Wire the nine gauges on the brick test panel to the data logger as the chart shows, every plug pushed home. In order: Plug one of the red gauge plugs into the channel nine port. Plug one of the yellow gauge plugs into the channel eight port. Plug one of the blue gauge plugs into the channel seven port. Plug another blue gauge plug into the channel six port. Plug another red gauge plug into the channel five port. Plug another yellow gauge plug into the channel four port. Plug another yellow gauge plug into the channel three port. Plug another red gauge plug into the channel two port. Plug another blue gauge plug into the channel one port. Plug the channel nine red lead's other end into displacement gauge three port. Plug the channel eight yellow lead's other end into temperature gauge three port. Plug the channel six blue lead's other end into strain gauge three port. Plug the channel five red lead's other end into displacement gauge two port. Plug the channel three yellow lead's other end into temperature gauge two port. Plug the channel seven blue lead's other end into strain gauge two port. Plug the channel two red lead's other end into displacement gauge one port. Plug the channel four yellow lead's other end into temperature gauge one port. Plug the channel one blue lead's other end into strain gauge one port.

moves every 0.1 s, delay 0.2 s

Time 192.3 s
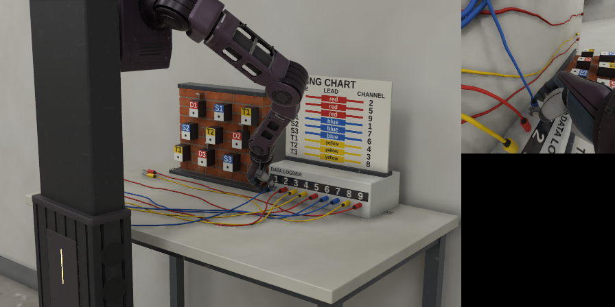C513 R526641719556575536426526562008t513525604i513555605m506537557r492534550l481534545e533556643

Rm500500502
Rt500506500i500495500m500500502r500500503l500499502
R499500500
Rt500506500i501495500
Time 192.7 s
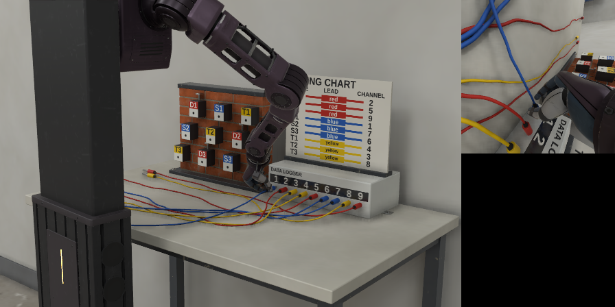C513 R524641717556574537426526561009t513524605i513555605m505536561r491534553l482534548e533557641

Rt500506500i501494500
Rt500505500i501495500
Rt500506500i500494500
Rt500506498i500494498
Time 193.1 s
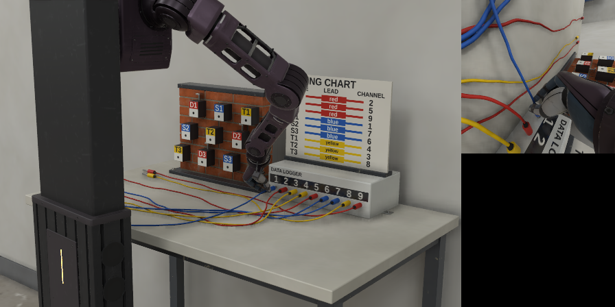C513 R524641717556574537425526561000t513530605i514549606m505536562r492534555l482532550e533557641

Rt501514495i502486495m500500498r500500499l501501499
Rt502522491i504478491m500500497r500500497l501500498
Rt502523490i504477490l501500498
Rm500500497l501500498
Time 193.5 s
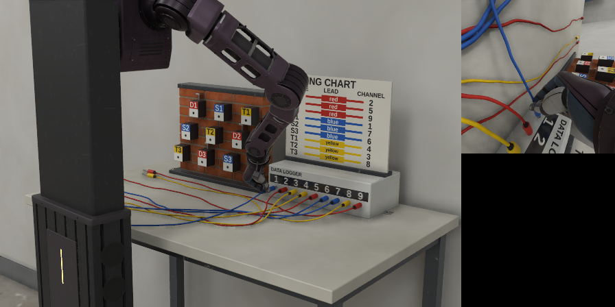C513 R524641717556574537425526561000t513533605i513546606m505536561r492534555l482533549e533557641

Rm500500497r500500498l501500498
Rr500500498l500500498
Rm500500497r500500498l500500498
hold
R502499503m500500498r500500498l500500498
R504499506m500500498l500501498
R506499508
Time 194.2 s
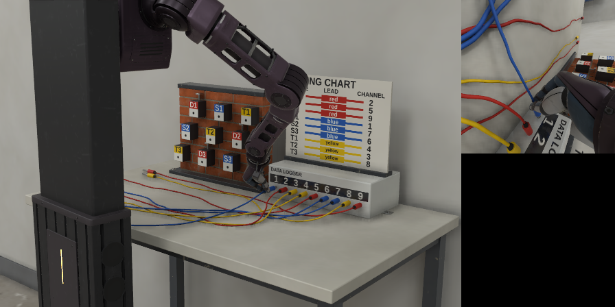C513 R524641717556574537425526561000t513533605i514545606m505536555r492534550l482533545e533557641

R508500509m500501498r500501498
R510500510
R512500512
R512500513
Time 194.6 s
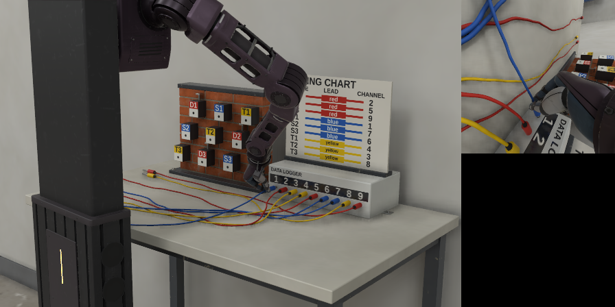C513 R525641718556574537425526561000t514533605i515546606m505537553r492534548l482534544e533557643

R510500512
R509500509
hold
hold
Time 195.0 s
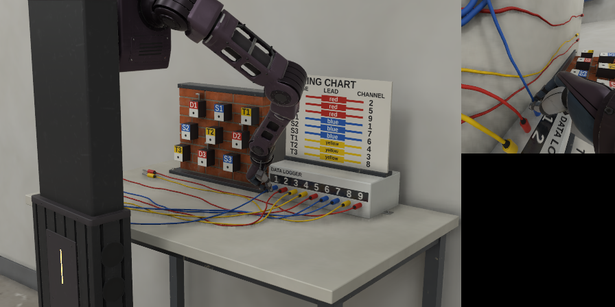C513 R527641720556574537425526561000t515533605i515546606m505537553r492535547l482534543e533556645

hold
hold
hold
R501498502t498517493i502483492m500500501r500501500l500501500
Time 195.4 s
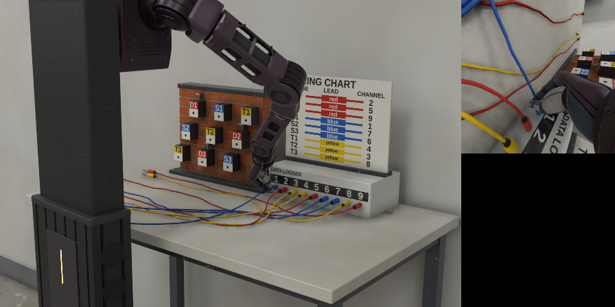C513 R528642721556575537425526561000t517536604i515543605m505537553r492535547l482534543e533556646

R498499498t497505497i500495497m500499504r500500503l500500502
R498499498t497492500i499508500m500500505r500499507l500500504
R498498498t497487500i498512500m500498507l500499504
R496495498t497486501i498513500
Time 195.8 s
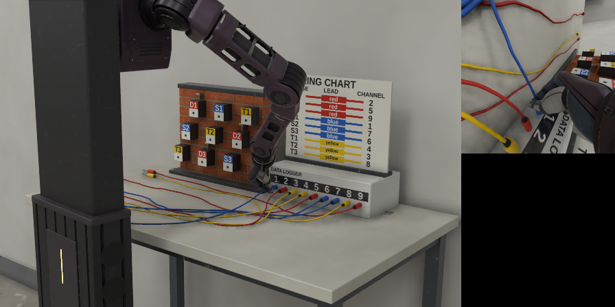C513 R528642721556574537425526561000t516536604i515543605m505537554r492535548l482534544e532557645

R493493496i498510500m500499503r500500502
R490489495t499497500i499503500m500501502l500500501
R487485493m500501501l500500501
R485480490t500501500m500501501l500499502
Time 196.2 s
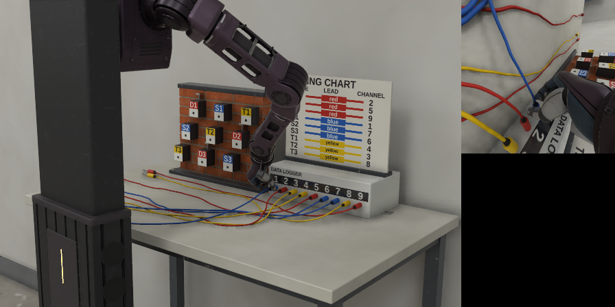C513 R527640720556574537426526561011t512522605i513556605m505535561r492534554l482533548e533556643

R481477487e510489487
R480475486i500499500
R479476485
R479476485
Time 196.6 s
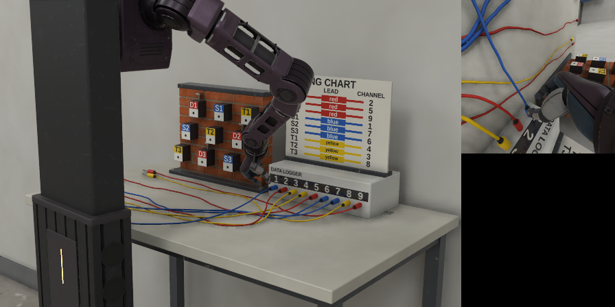C513 R521633716556574537425526561012t512522605i512557605m505536562r492534555l482533549e536553639

R480477485
R480477484
R481478484
R484482486
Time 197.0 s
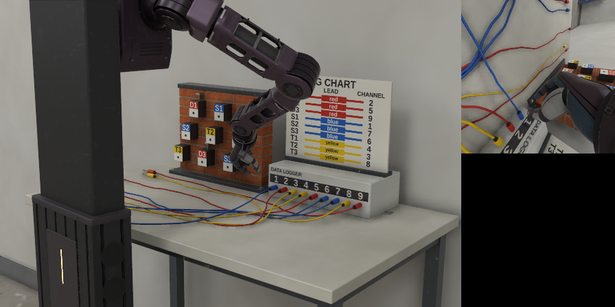C513 R514624710556574537425526561011t512522605i512556605m505536562r492534555l482532550e539550634

R488488491
R493494496
R497497499
R499499500
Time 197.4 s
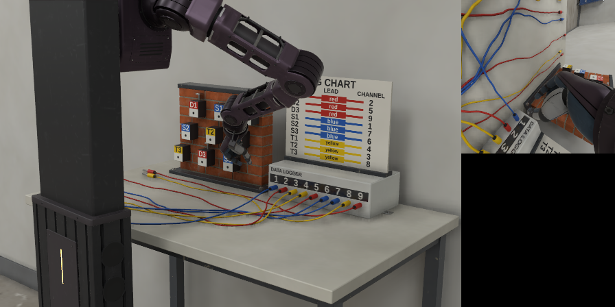C513 R508617704556574537425526561011t512522605i512556605m505536562r492534555l482532550e540549630

hold
hold
B499502502
B495509507
B490518515
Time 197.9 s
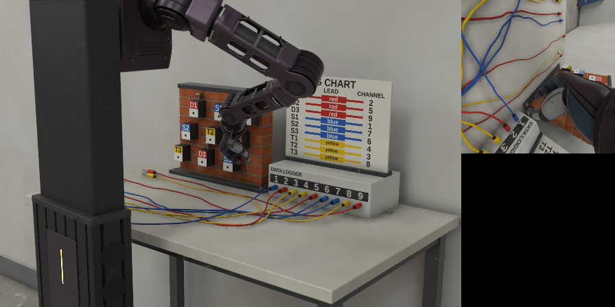C513 R508617704556574537425526561011t512522605i512556605m505536562r492534555l482532550e540549629

B484528523
B479537531
B474545537
B471550542
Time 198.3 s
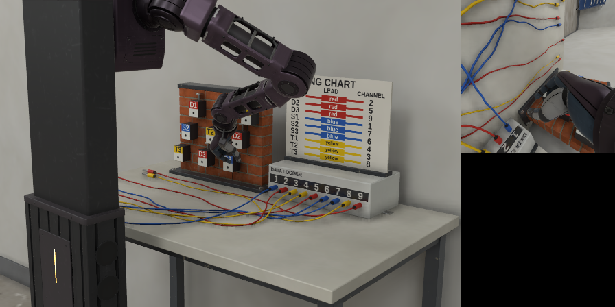C513 R498617709554574539423526558011t512522605i512556605m505536562r492534555l482532550e533549636

B468554546
B466557548
B465559549
B465558549
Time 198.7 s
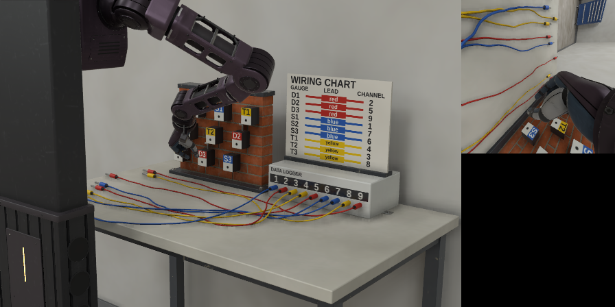C513 R466617722550574546417526549011t512522605i512556605m505536562r492534555l482532550e510549654

B466556548
B468553545
B472548540
B476541535
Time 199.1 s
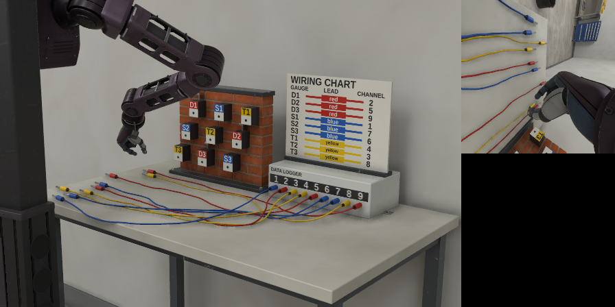C513 R427617733543574552411526536011t512522605i512556605m505536562r492534555l482532550e480549671

B481533528
B487524520
B492515512
hold
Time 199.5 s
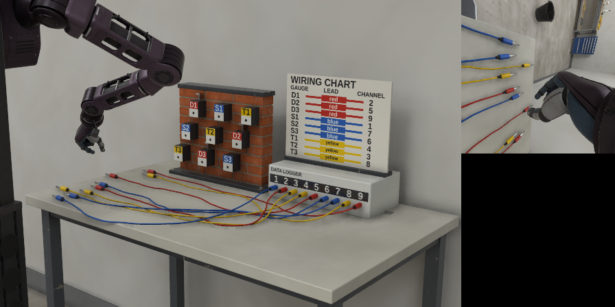C513 R397616736537574556407526527011t512522605i512556605m505536562r492534555l482532550e457549681

hold
hold
hold
hold
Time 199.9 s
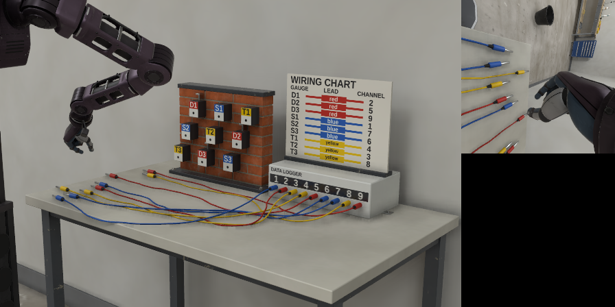C513 R391616737536574557407526525011t512522605i512556605m505536562r492534555l482532550e452549682

hold
hold
hold
hold
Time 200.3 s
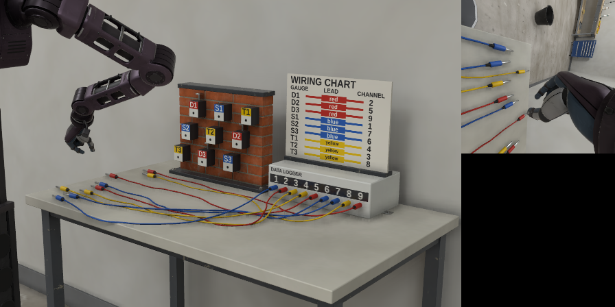C513 R391617737536574557407526525011t512522605i512556605m505536562r492534555l482532550e452549682

R500500501500501501500
R502499505499506503500
R507497512497514507500
R513495520496524513500e501497502
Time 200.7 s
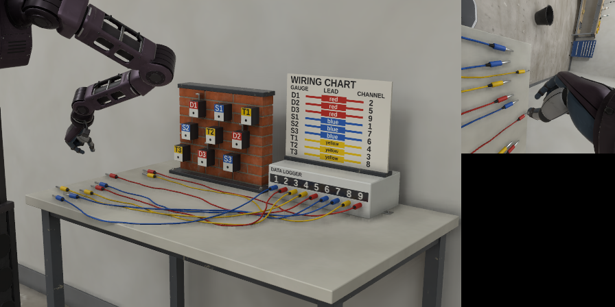C513 R392617737536574557407526525011t512522605i512556605m505536562r492534555l482532550e452549682

R519492528495533519500e502496502
R524489534495541525500e502496501
R528484539495547531500e502496500
R531479542497551535500e502496500
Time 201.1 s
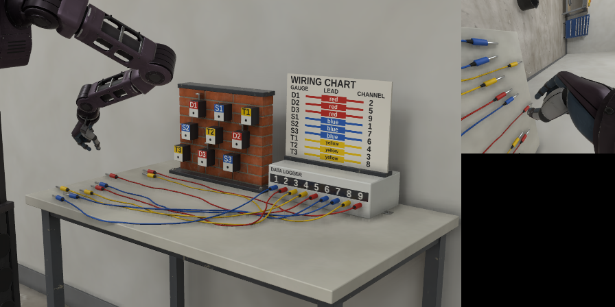C513 R396615743537582543414514549011t512522605i512556605m505536562r492534555l482532550e452548683

R533474544498554539500e503495500
R535470543499555541500e503496500
R536466542501553542500e503495500
R537465538503550541500e502497499
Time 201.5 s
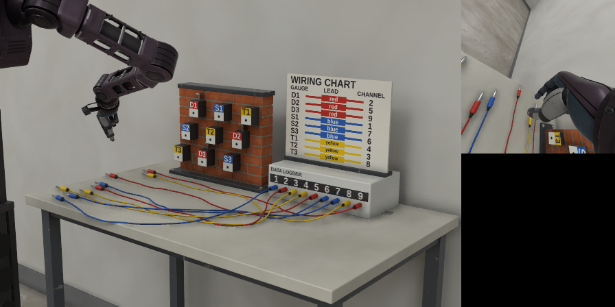C513 R407608758516597518462489592011t512522605i512556605m505536562r492534555l482532550e453546683

R535466533504545538500e502496499
R531470527505538534500e502497499
R525474521505530528500e502497499
R518481514504521520500
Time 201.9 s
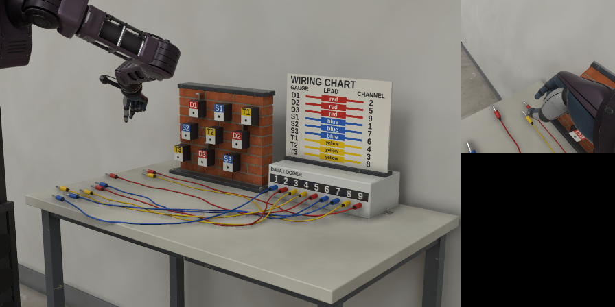C513 R420596774473594522535488593011t512522605i512556605m505536562r492534555l482532550e454545683

R511489507502512511500
R504496502501505504500
hold
hold
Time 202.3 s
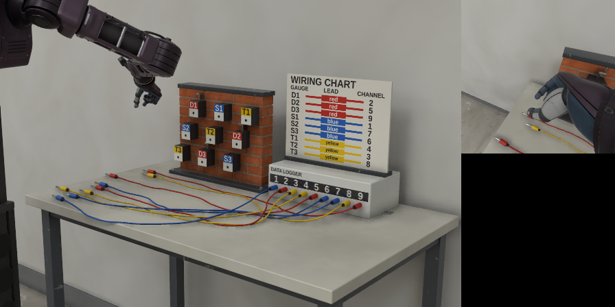C513 R427588781456582536563500577011t512522605i512556605m505536562r492534555l482532550e455544683

hold
R498502499
R498507500e500506500
R498513500e501513501
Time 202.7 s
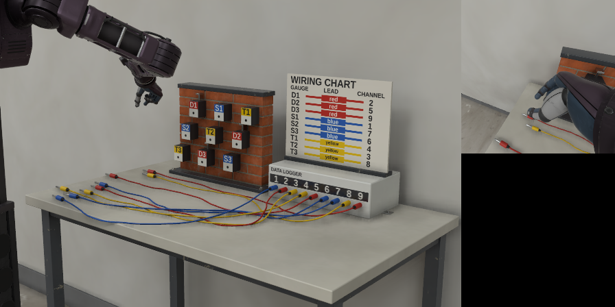C513 R427587781456582537564500577011t512522605i512556605m505536562r492534555l482532550e455544683

R499520500e501521500
R499526499e500525499
R499528499e499526500
R498527500e499526500
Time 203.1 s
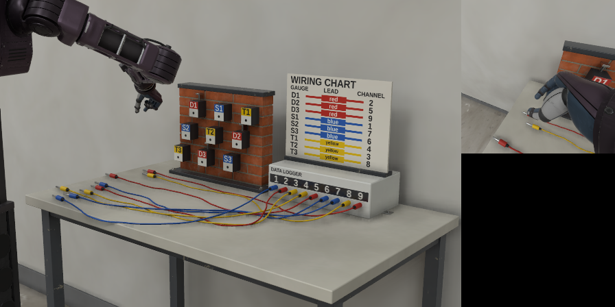C513 R427594781456582537564500577011t512522605i512556605m505536562r492534555l482532550e455548683

R498525500e500525500
R499525500e500526500
R499524499e500525500
R499523499e500524500
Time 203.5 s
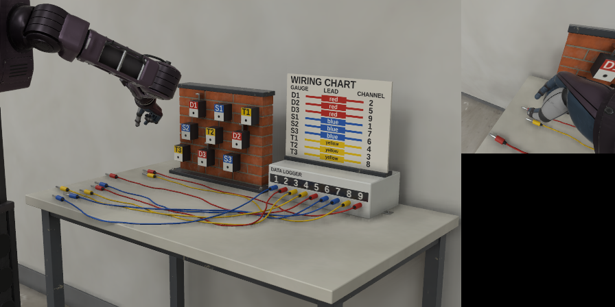C513 R427604781456582537564500577011t512522605i512556605m505536562r492534555l482532550e454559683

R499522499e500523500
R499521500e500522500
R499522500e500522500
R498521500e500522500
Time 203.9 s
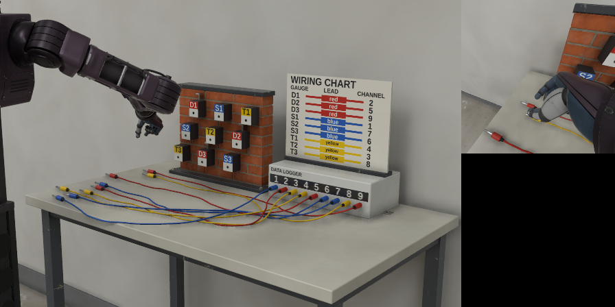C513 R427613781456582537564500577011t512522605i512556605m505536562r492534555l482532550e454568683

R498521500e500522500
R498520500e501521500
R499517499e502520500
R499511499e502515499
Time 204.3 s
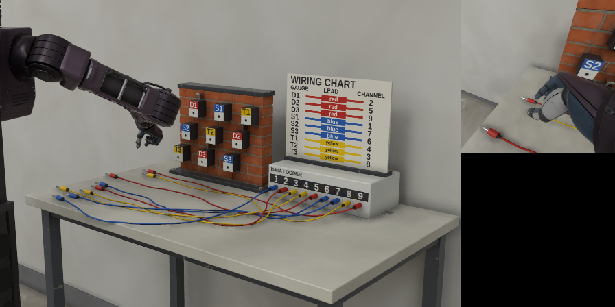C513 R427622781456582537564500577011t512522605i512556605m505536562r492534555l482532550e454576683

hold
hold
hold
hold
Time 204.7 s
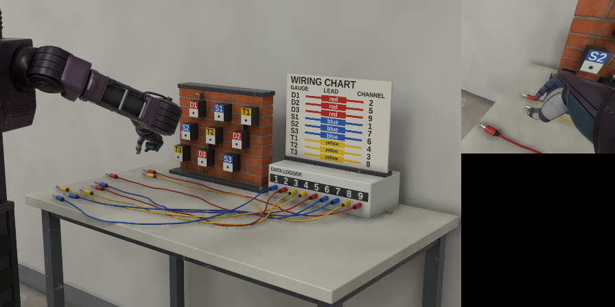C513 R427626781456582537564500577011t512522605i512556605m505536562r492534555l482532550e455582683

hold
R502506502500503500500
R506513505500505500500
R509517509499506500500
R510517511500506499500
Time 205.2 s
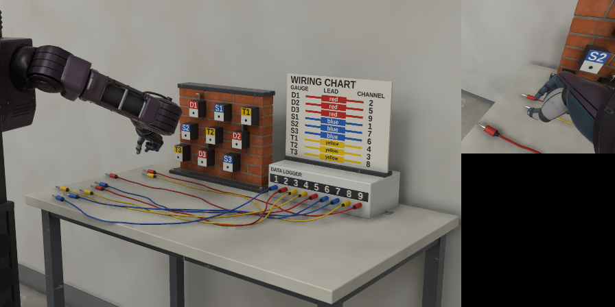C513 R428626781456582538565500576011t512522605i512556605m505536562r492534555l482532550e454583683

R511517513500506499500
R512516513500506500500
R511512513500506500500
R509509510500506500500
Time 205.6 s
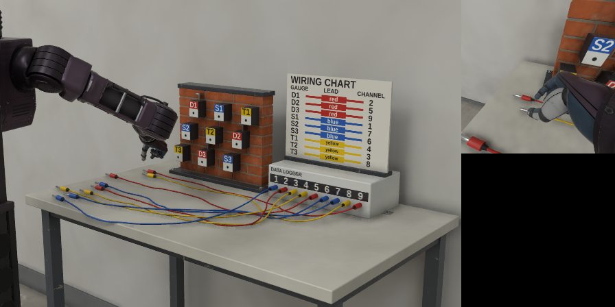C513 R432633785460582540571500571011t512522605i512556605m505536562r492534555l482532550e451586686

R504504506
R501501502500502499500
R499499500500501499500
hold
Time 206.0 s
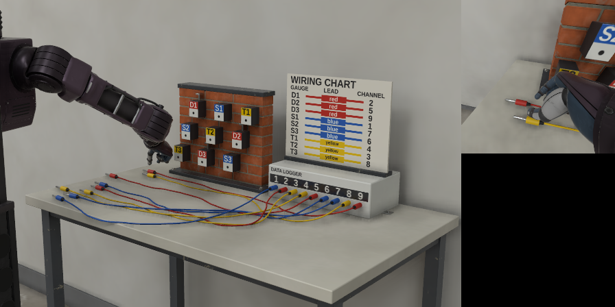C513 R435637790462582543575501566011t512522605i512556605m505536562r492534555l482532550e447588690

hold
R495506510500498500500
R491513519500495500500
R489517522501493500500
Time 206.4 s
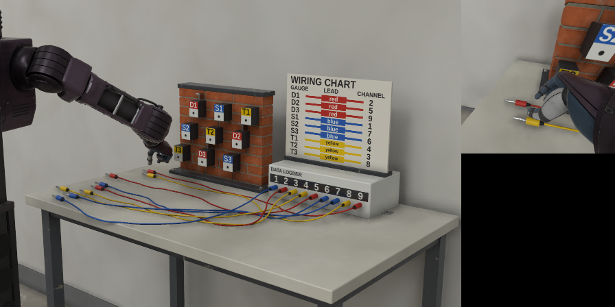C513 R436637790463582543576500565011t512522605i512556605m505536562r492534555l482532550e447588690

R492516517501493500500
R495514511500493500500
R497512506500494500500
R498510503
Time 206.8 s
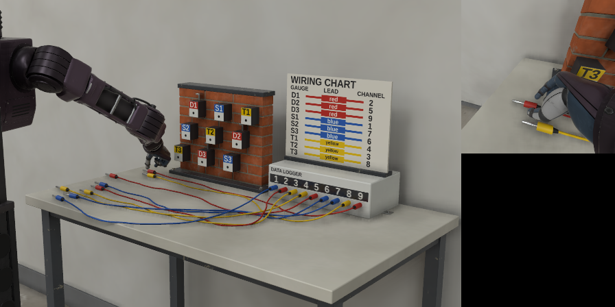C513 R432643797459582540571500571011t512522605i512556605m505536562r492534555l482532550e441589697

R499508501
hold
R498501500
hold
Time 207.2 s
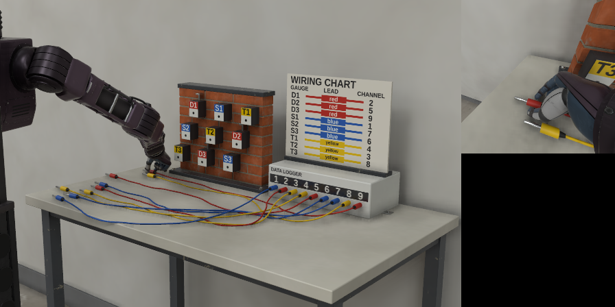C513 R432647799457582538567500575011t512522605i512556605m505536562r492534555l482532550e437589701

Rt500505500i500495500
hold
Rt500505500i501495500
Rt500505500i501495500
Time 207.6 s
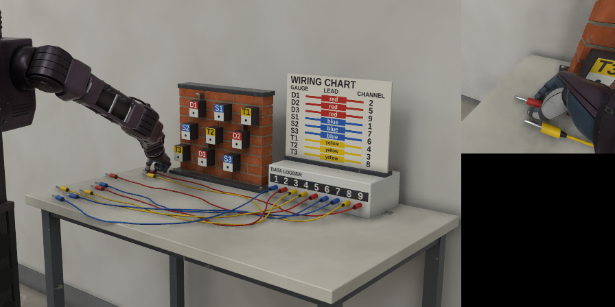C513 R432647799457582538567500575008t513524605i513554605m505536562r492534555l482532550e437589701

Rt500505500i501495500
Rt499503499i500497499
Rt500508497i501492497m500500499r500500499l501501499
Rt501512495i502488495m500500497r500500497l501501498
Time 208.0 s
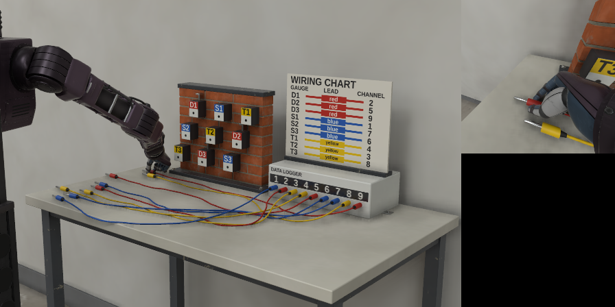C513 R432647799457582538567500574003t513528605i513551606m505536562r492534555l482532550e437589701

Rt500508497i501493497
Rt500506498i501495498m500500497l500500498
Rm500500497r500500498l500500498
Rr500500498
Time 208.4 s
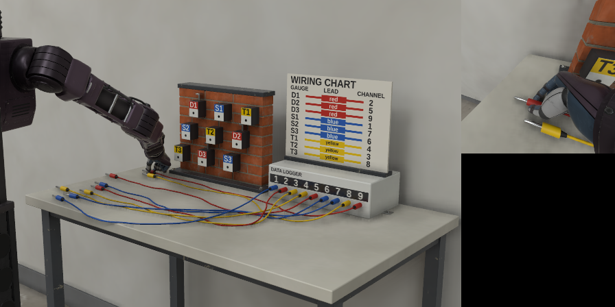C513 R432648799457582538567500574003t513528604i513550605m505537559r492534553l482533548e437589701

Rm500500498l500501498
R499499499t500507498i501493498m500500498r499501498
R498495497t500508498
R496489494500501501500t500509498i501492498m500500498r500501498l500501498
R496481487500508507500e517499483
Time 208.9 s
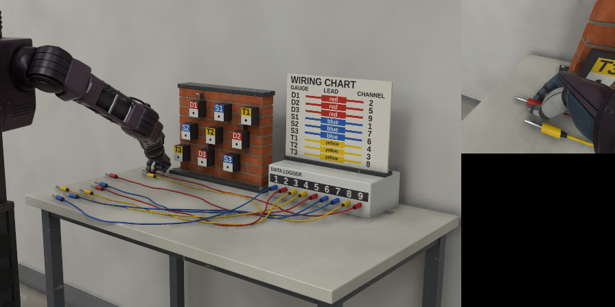C513 R432648799457582538567500574003t513528604i514550605m505537556r492534550l482534545e437589701

R498476480499516514500m500501498r500501498
R502474473499521519500t501509497i501491497
R506475468499522521500t501511496i501489496
R511479465499522521500t502513495i502487495m500500499r500501499
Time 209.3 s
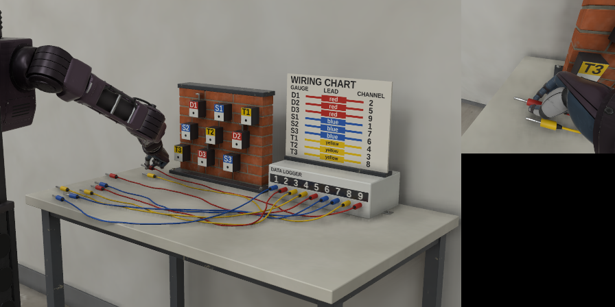C513 R431642795454578542573507567003t513529605i514550605m506537554r492535548l482535543e443589695

R514482463499522521500t502515494i502485494
R517487463498522521500t502517494i503484494
R520490463498523521500t502518493i503482493
R523493465498523521500e515494466
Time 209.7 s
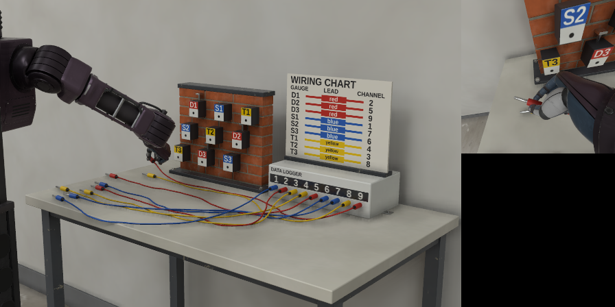C513 R435633783449566555585530544002t513529604i513550605m506538553r492536547l482535543e450590682

R524496466499522521500
R526498468499522521500
R528500470499522521500
R531503474498522521500t502513496i502488496
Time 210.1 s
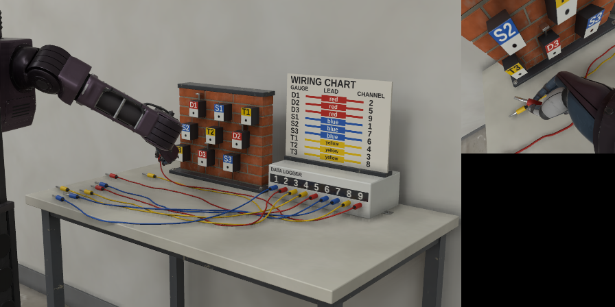C513 R444629770451553569582554517002t513529604i513550605m506538553r492536547l482535543e456589669

R533506479498522521500t502511496i502490496
R532509489498522520500t501509497i501492497
R529511497499522520500t501511497i502489496
R521509505499522520500t501513496i502487495
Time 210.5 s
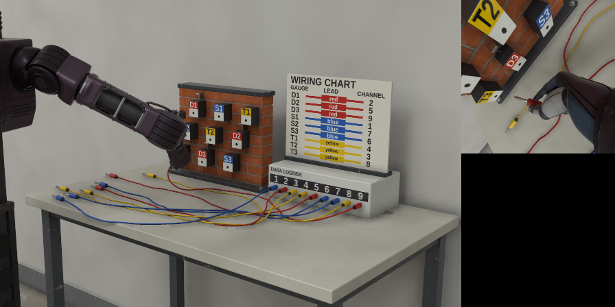C513 R457630760460542581565575493002t513529604i513550605m506538553r492536547l482535543e459586659

R513507507498521519500t502515495i503485495e496504512
R505503505498514512500t502516494i503484494
R501501502499507505500t502518493i503482493
R499500500t501513495i501488495
